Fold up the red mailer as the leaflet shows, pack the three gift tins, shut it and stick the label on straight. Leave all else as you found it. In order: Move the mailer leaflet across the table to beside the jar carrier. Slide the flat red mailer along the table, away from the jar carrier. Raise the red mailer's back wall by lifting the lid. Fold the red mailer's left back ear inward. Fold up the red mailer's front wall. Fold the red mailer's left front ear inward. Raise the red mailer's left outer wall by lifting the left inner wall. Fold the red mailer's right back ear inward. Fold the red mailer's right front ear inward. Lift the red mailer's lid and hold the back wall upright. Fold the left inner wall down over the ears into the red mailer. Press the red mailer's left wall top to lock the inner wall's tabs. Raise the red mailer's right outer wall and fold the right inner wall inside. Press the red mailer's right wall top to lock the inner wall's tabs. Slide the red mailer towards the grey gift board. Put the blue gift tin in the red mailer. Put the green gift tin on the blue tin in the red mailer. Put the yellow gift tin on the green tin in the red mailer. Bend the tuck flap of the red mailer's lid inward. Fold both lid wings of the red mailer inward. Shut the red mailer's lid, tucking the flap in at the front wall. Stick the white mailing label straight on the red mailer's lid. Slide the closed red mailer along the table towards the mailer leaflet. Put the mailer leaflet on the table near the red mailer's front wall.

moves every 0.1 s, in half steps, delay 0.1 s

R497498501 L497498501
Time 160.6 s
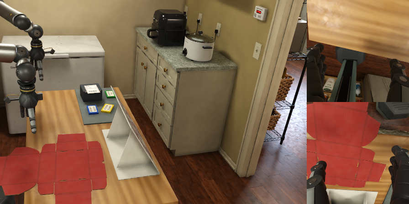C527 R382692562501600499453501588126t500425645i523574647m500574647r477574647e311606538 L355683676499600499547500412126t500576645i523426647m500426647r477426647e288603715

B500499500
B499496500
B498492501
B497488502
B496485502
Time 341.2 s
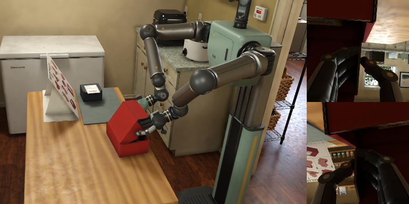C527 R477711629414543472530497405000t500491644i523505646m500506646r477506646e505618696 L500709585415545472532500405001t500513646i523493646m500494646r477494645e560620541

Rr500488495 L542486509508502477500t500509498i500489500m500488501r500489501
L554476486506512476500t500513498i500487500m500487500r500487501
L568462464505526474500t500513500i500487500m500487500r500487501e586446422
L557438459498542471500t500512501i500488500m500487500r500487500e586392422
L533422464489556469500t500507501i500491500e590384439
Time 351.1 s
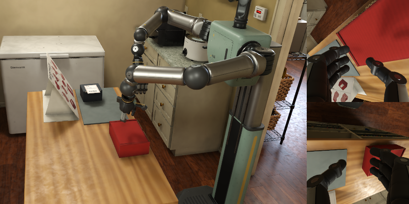C527 R496695673507592462548464420050t500466645i523533646m500533646r477533646e526604761 L483702611495586551476548416031t500525645i523476647m500476646r477477647e555618548

R539482526521492518500 L473490567540428483500t500490497i500505499m500504499r500505499
R535484524521492518500 L476490566539432484500t500499500i500501500m500500501r500501500
R522488514513494510500 L486492542526458490500t500497500i500502500m500501500r500502500
L498496514510484498500t500503501i500499500r500499500
L501498503i500499500m500501500r500499500
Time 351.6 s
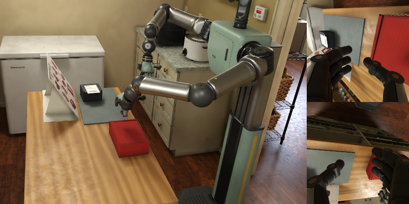C527 R503692679496597477556483419055t500463645i523536646m500536646r477536646e527601762 L477699625475570567526571435024t500520644i523480646m500478646r477480646e562635543

hold
hold
R504498500
L506498501
L506496502
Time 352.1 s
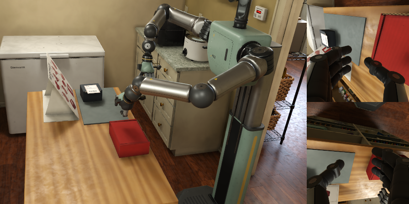C527 R503692679497597477556483419055t500463645i523536646m500536646r477536646e527601762 L477700625474570566526571435025t500522644i523479646m500479646r477479646e562636543

hold
L504498502
hold
hold
B500499500
B502493500
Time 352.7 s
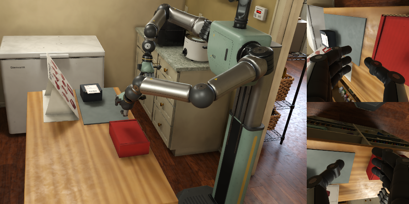C527 R503692679497597477556483419055t500463645i523536646m500536646r477536646e527601762 L477699626474570566525571435025t500522644i523479646m500479646r477479646e562636543

L503498499 B504483500
B506473501
B508464501
B511456500
B512449500
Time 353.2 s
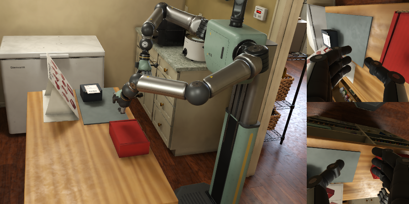C527 R498692687497597477557483419055t500463645i523536646m500536646r477536646e521601771 L472699634474570567525572435025t500522644i523479646m500479646r477479646e556636552

B513445501
B514440501
B515439501
B515438500
B515438500
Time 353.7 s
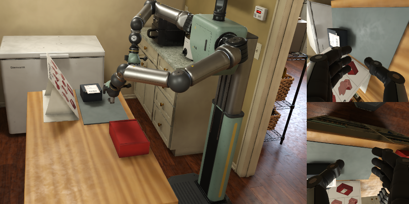C527 R481692714497597477557483420055t500463645i523536646m500536646r477536646e504601797 L454699661474570566526571435025t500522644i523479646m500479646r477479646e540636579

B514441501
B513446501
B511451500
B510457500
B508465501
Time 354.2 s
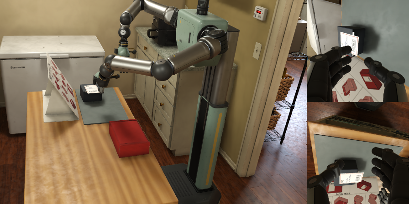C527 R463692741497597477557482420055t500463645i523536646m500536646r477536646e487601824 L437699688474570566526571435025t500522644i523479646m500479646r477479646e523636605

R503498497 B506474501
B504483500
hold
hold
hold
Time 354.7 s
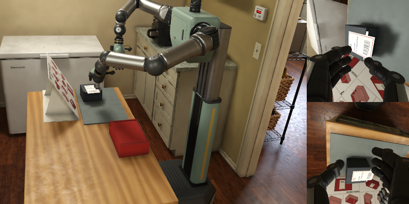C527 R456692752497597477557482420055t500463645i523536646m500536646r477536646e480600835 L430699699474570566526571435025t500522644i523479646m500479646r477479646e517636616

hold
hold
R499500506500500500500
R501500503
hold
